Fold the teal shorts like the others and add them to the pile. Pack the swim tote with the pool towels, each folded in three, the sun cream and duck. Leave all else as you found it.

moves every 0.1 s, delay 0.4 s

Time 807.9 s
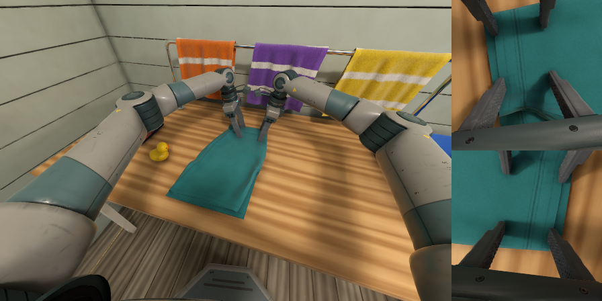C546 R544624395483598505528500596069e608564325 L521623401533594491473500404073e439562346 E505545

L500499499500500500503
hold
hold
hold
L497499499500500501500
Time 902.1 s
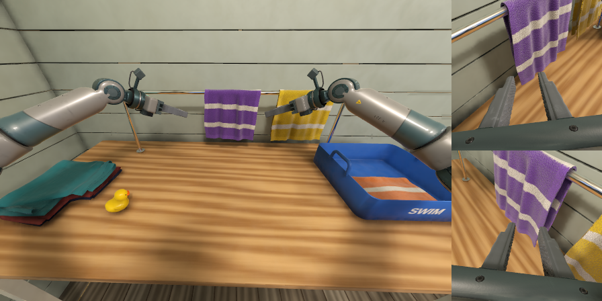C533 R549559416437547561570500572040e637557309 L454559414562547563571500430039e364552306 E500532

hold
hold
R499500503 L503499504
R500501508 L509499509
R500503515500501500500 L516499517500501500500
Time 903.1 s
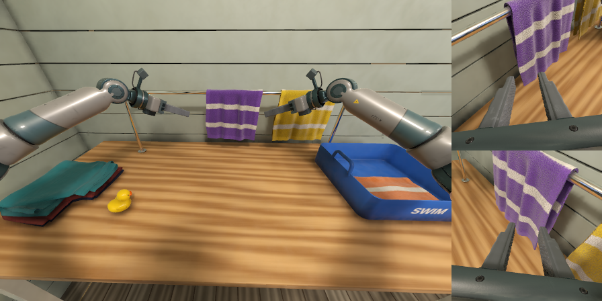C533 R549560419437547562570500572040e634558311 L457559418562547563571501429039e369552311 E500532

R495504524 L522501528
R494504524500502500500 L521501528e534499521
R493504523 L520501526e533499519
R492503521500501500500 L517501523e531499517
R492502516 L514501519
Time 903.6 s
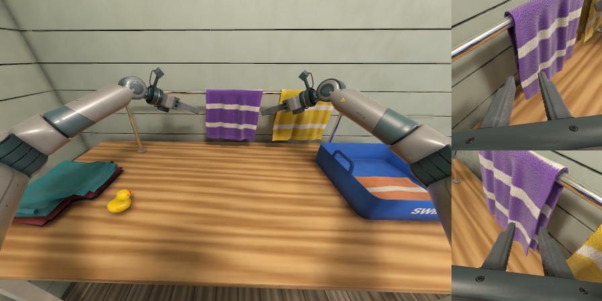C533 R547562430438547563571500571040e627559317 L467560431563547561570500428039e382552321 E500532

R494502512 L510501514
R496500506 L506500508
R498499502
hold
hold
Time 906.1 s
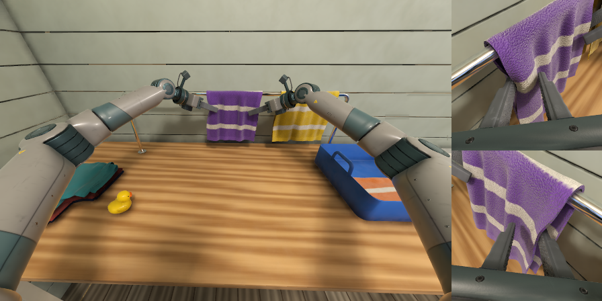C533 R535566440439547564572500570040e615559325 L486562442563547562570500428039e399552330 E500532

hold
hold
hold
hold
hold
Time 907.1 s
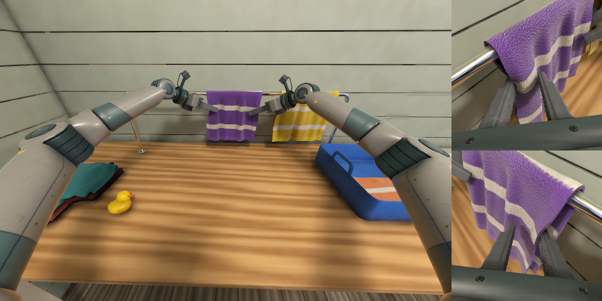C533 R535566440439547564572500570040e615559325 L486562442564547562570500428039e399552330 E500532

R500500502500500500474 L499500502500500500490
R500500504 L499501503500500500490
R500501504500500500487 L500500503500500500490
R501500504 L500501503500500500490
R501500503 L499500503500500500490
R501499502 L499500502500500500491
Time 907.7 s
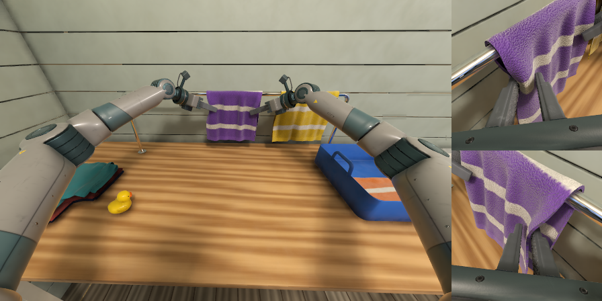C533 R535566441439547564572500570014e614559326 L485563442563547562570500428029e399552330 E500532

L499499501500500500495
hold
hold
hold
hold
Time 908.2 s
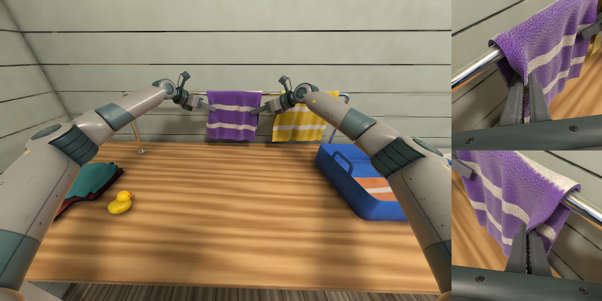C533 R535567443438547563572500570003e613559326 L485563444564547561570499428005e401553331 E500532

hold
hold
hold
hold
hold
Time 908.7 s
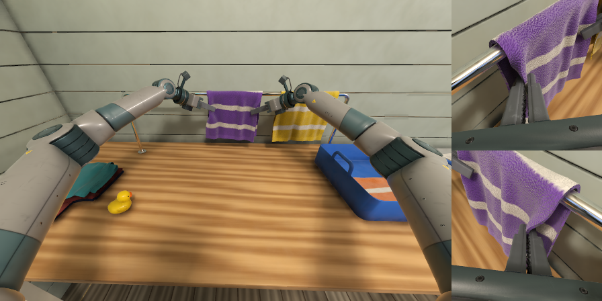C533 R535566443439547564572500570003e613559326 L485563444564547561570499428005e401553331 E500532

hold
hold
hold
hold
hold
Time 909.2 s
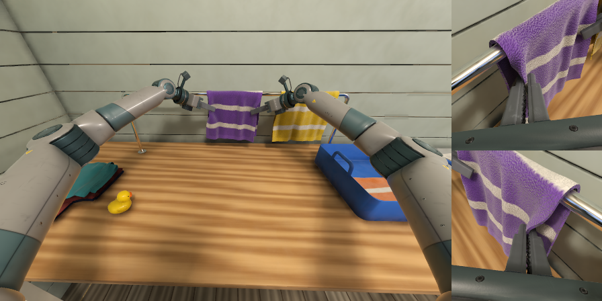C533 R535566443439547564572500570003e613559326 L485563444564547561570499428005e401553331 E500532

hold
L500499498
hold
hold
hold
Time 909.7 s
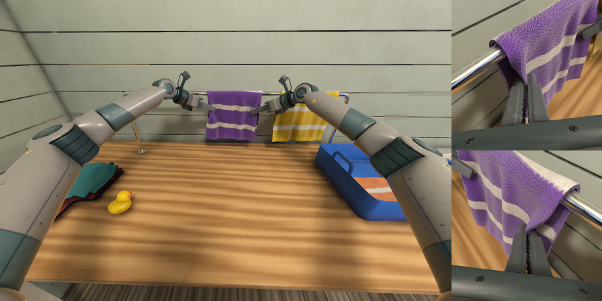C533 R535566443439547564572500570003e613559326 L485563444564547561570499428005e401553331 E500532

hold
hold
hold
hold
hold
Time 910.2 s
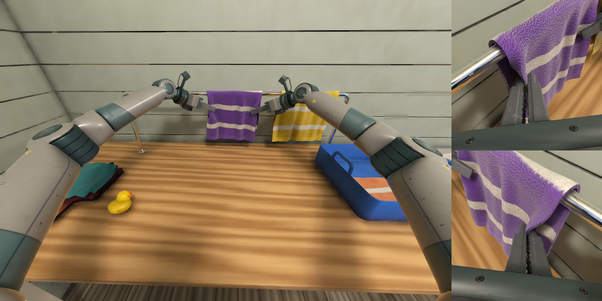C533 R535566443439547564572500570003e613559326 L485563444564547561570499428005e401553331 E500532

hold
hold
R500495492 L499496492
R500491485 L499492484
R500483476 L498485474501500501500
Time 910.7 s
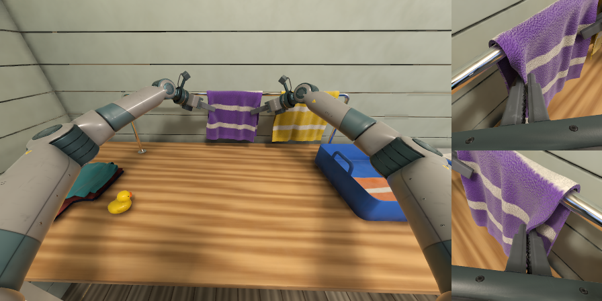C533 R535566443439547564572500570003e613559326 L485563444564547561570499428005e401553331 E500532

R499477470 L499478467
R499472469500499501500 L498474466501501500500e480486489
R499469470 L499473468501502499500e483487490
R500467474501498502500 L499471472501503499500e487488491
R500465475501497502500 L499469475501504498500e490491493
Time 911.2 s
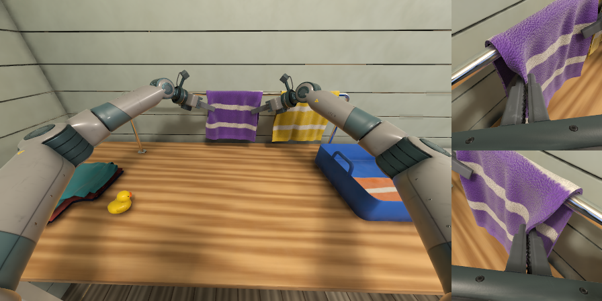C533 R535563438439547564572500569003e618557323 L485561439563547562570500429005e395550328 E500532

R501462477502496502500 L499465477502504498500e492489493
R500459478502496502500 L499463478502504498500
R500459479502495502500 L499463479502504498500
R500458480502496502500 L499462480502504498500
R500458481502496502500 L499462481502504498500
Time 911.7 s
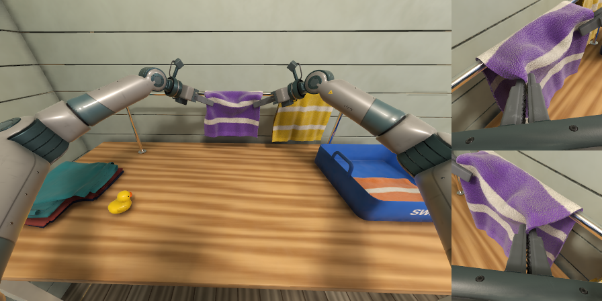C533 R535550427436545563570500571003e624552319 L484549427566545561568500426005e388544323 E500532

R500458482502496502500 L499460482502504498500
R500458483502496502500 L499460483502504498500
R500458484502496502500 L499459484502504498500
R499459486502497502500 L499459485502504498500e504486499
R499457486502497502500 L499457486502503498500e505483498
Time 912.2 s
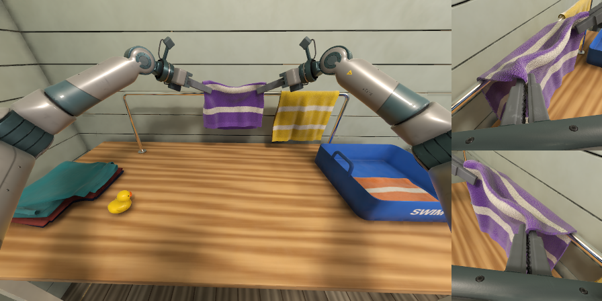C533 R535533418432541560566500575003e625546317 L484533419570541558564500423005e385539321 E500532

R500457486501497502500 L499457486501503498500e506482498
R500457485501497502500 L500456485502503498500e508483499
R500457486502497502500 L500457485502503498500e509483500
R499457486502497502500 L500457485502503497500e508484499
R499457486502497502500 L500457485501503498500
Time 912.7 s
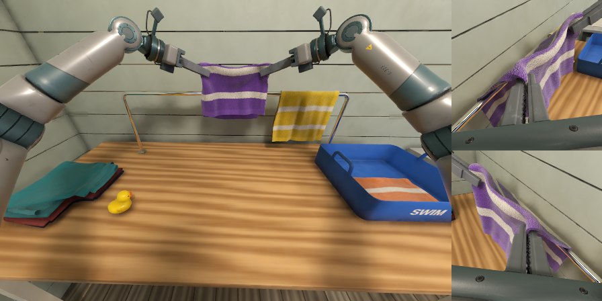C533 R536515413428538558563500578003e624539317 L484516413574538555560501420005e386532319 E500532

R500455484502496502500 L499455485501504498500
R500453484502496502500 L499453484501504498500
R500450484501496502500 L499449484502504498500
R500449484501496502500 L500449483502504498500
R499450483501496502500 L499450483502504498500e517474496
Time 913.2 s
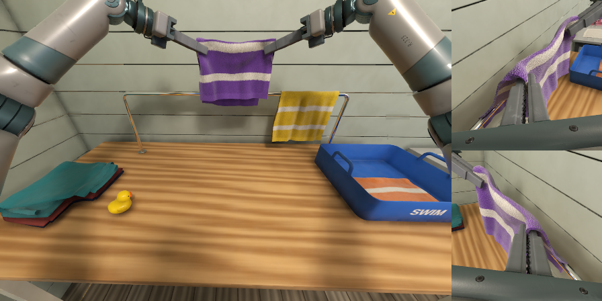C533 R536497407424534555559500581003e620530316 L484498407578535553556501417005e389524318 E500532

R500457481502497502500 L500457481501504498500
R499465480502497502500 L499465480501504498500
R500477477501496501500 L500478477501504499500
R499488475500495500500 L499488475500505500500
R499496470499494498500 L499497470499505501500
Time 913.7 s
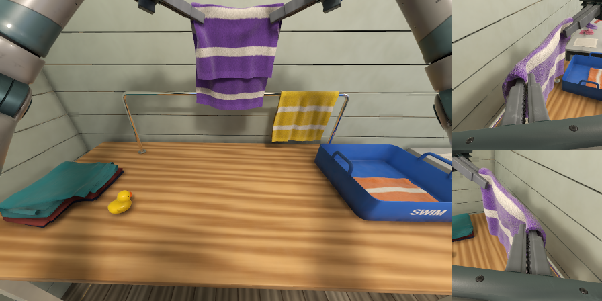C533 R536477401420531551554500584003e614518315 L483477401581531549551501414005e396514316 E500532

R499501464499494497500 L499501464499506502500
R499503458498493497500 L499503458499507503500
R499505454498493497500 L499505454499507504500e484502491
R499507453498493497500e517504489 L499507454498507504500e483502490
R499509456498494497500 L499509456498506503500
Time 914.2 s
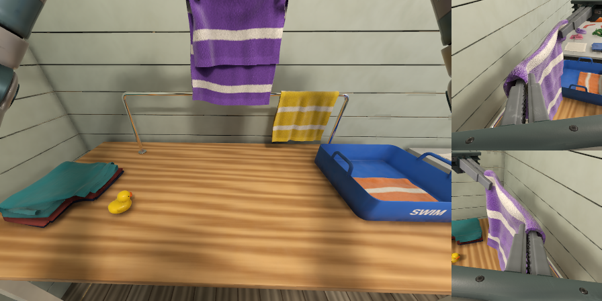C533 R536470391417531547549500587003e616516313 L483470391584531544546500411005e393512314 E500532

R499509462499495497500 L499509462498505502500
R499508471499496498500 L499508470499504502500
R499505482 L499505482
hold
hold
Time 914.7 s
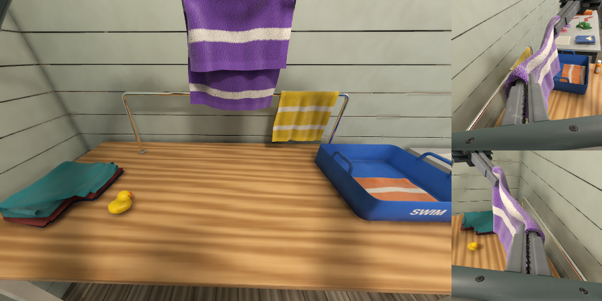C533 R535472373415535539542500591003e624518308 L483473373586536536538501408005e385513310 E500532

hold
hold
hold
hold
L500499498
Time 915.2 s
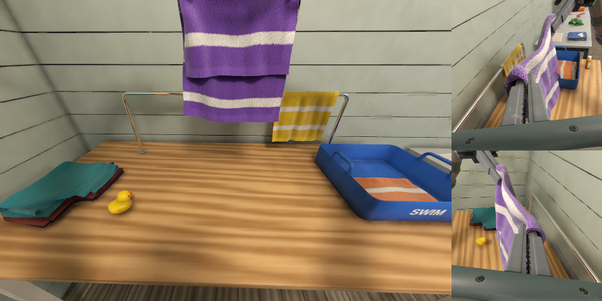C533 R535474367414537536539500592003e626519307 L483475367586537534536501407005e383514309 E500532

L500499497
hold
hold
hold
hold
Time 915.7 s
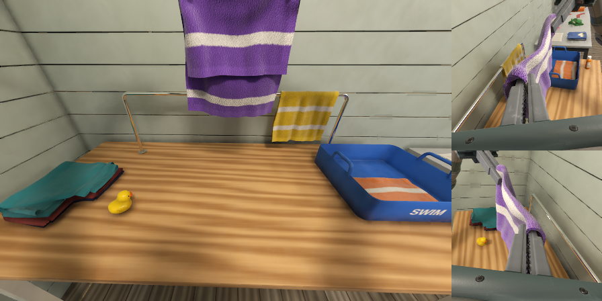C533 R535474367414537536539500592003e626519307 L483475367586537534536501407005e383514309 E500532

hold
hold
hold
hold
hold
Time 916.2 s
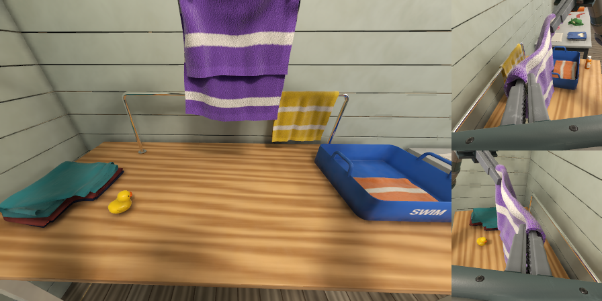C533 R535474367414537536539500592003e626519307 L483475367586537534536501407005e383514309 E500532

hold
hold
hold
hold
hold
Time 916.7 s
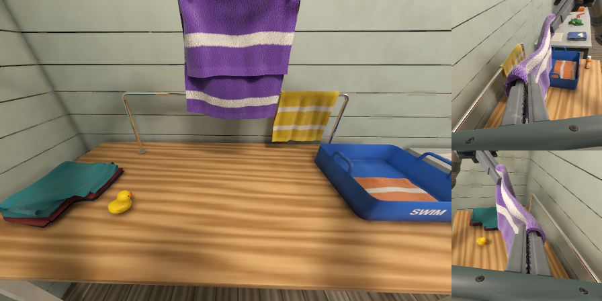C533 R535474367414537536539500592003e626519307 L483475367586537534536501407005e383514309 E500532

hold
hold
hold
hold
hold
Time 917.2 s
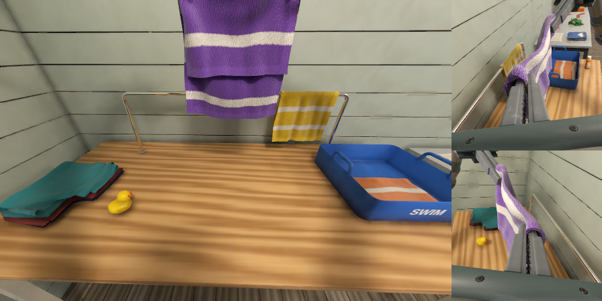C533 R535474367414537536539500592003e626519307 L483475367586537534536501407005e383514309 E500532

hold
hold
hold
hold
hold
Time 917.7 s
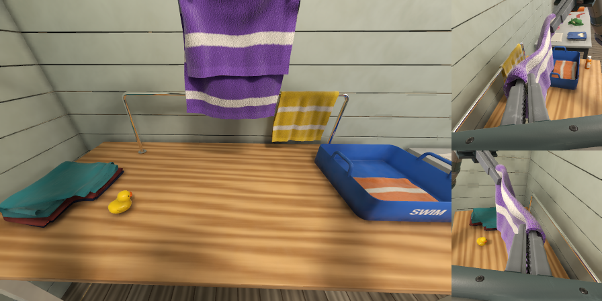C533 R535474367414537536539500592003e626519307 L483475367586537534536501407005e383514309 E500532

hold
hold
hold
hold
hold
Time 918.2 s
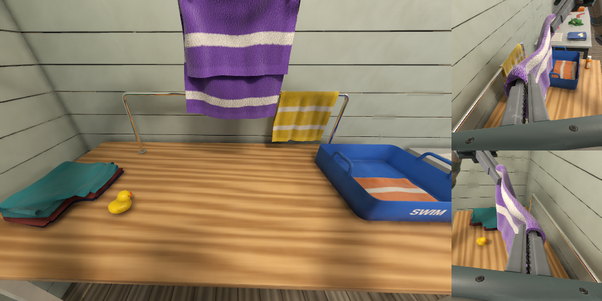C533 R535474367414537536539500592003e626519307 L483475367586537534536501407005e383514309 E500532

B500499500
B500495500
B499489500
B499482500
B499475499
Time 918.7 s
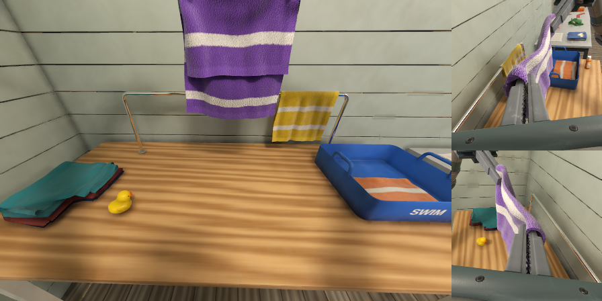C533 R535474367414537536539500592003e626519307 L483475367586537534536501407005e383514309 E500532

B498468499
B498462499
B497456499
B497450498
B497445498
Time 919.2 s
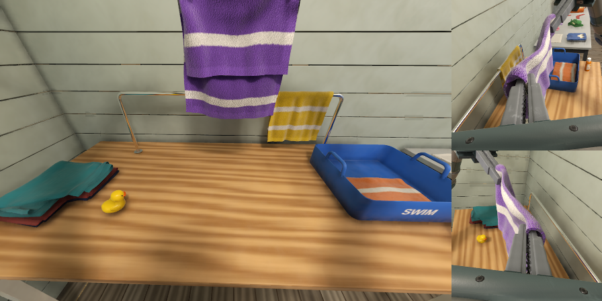C533 R535474367415537537539500592003e626519307 L483475367587537534536501407005e384514309 E500532

B497441498
B496436498
L501499499 B496432498
B496429498
B496427498
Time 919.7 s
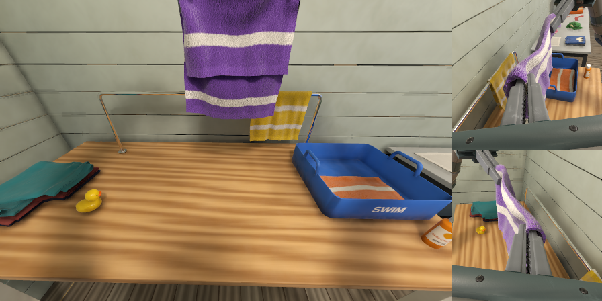C533 R535474367415537537539500592003e626519307 L483475367586537534536501407005e383514309 E500532

B496425498
B496424498
B496424498
B495424498
B495425498
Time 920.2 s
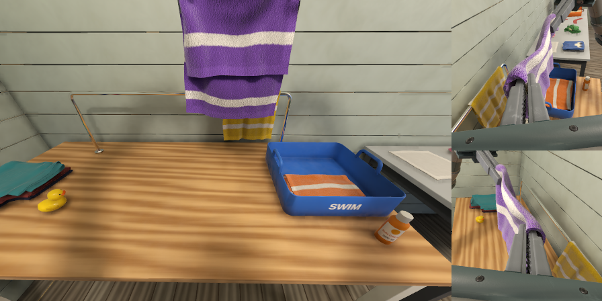C533 R535474367415537536539500592003e626519307 L483474367586537534536501407005e383514309 E500532

B496426498
B496428497
B496430498
B496434498
B497438498
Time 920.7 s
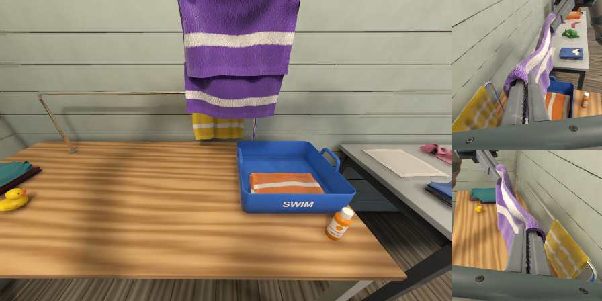C533 R535474367414537536539500592003e625519307 L483474367586537534536501407005e383514309 E500532

B497443498
B497448499
B497453499
B498459499
B498465499
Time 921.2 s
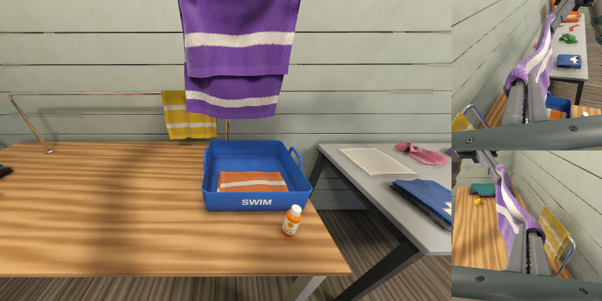C533 R535474367414537536539500592003e625519307 L483474367586538534536501407005e382514309 E500532

B498472499
B499478499
B499485499
hold
hold
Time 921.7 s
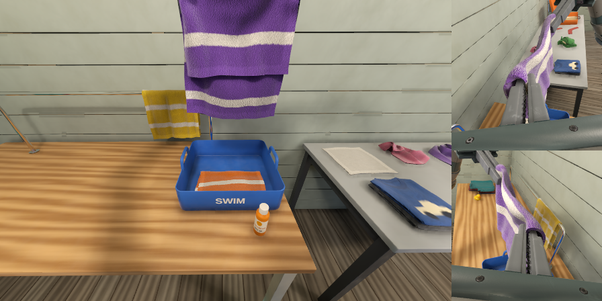C533 R535474367414537536539500592003e625519307 L483475367586538534536501407005e382514309 E500532

hold
hold
hold
hold
hold
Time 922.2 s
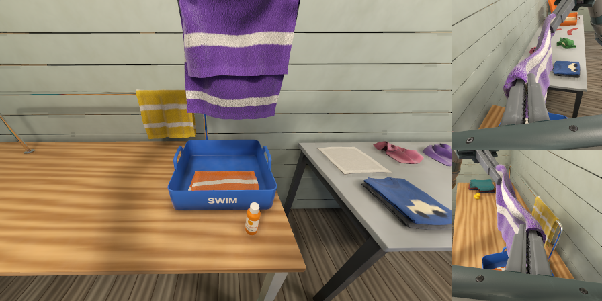C533 R535474367414537536539500592003e626519307 L483474367586537534536501407005e383514309 E500532

hold
hold
hold
E500511
E500529
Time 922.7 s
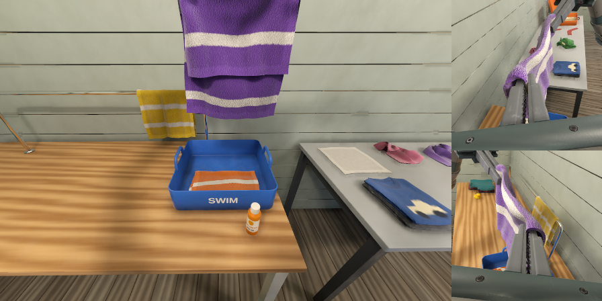C533 R535474367414537536539500592003e626519307 L483474367586537534536501407005e383514309 E500532

E500543
E500540
hold
hold
hold
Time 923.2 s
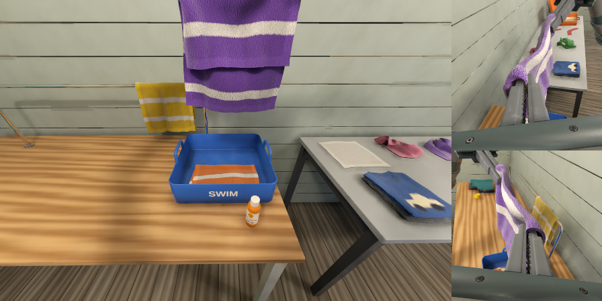C538 R535472367414537536539500592003e626517307 L483473367586537534536501407005e383512309 E500537

hold
hold
hold
hold
hold
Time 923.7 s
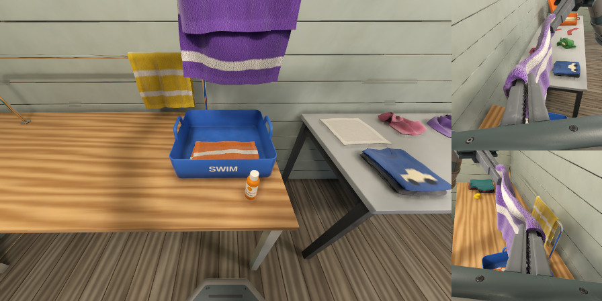C543 R535470368414537536539500592003e626515308 L483471368586537534536501407005e383510309 E500542

hold
hold
hold
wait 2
R499504496 L499505496
R498511494500499499500 L497511494
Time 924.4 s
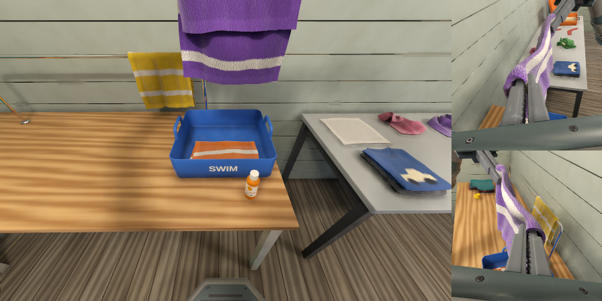C543 R535470368414537536539500592003e626515308 L483471368586537534536501407005e383510309 E500542

R496520491 L495520491500501501500
R495526490499498499500 L494526488
R494530489499498499500 L494531487499501502500
R495532489499497498500 L494533488499501502500
R495532489 L494532489e482519494
R495532490500498498500 L494532490499501502500
